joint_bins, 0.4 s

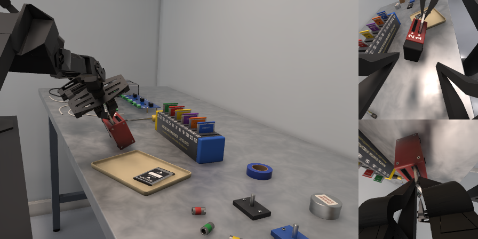R joints 63 46 52 -10 36 -27, 395 145 99, 42 59 -69, -88 6 -47, 4. L joints 2 1 134 78 54 21, 391 296 99, 26 -81 -53, -88 2 -47, 66. Camera 158 -710 326, 45 85 -25, 89 -45 6

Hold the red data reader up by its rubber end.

128 128 128 128 128 128 0 138 151 107 129 121 133 255
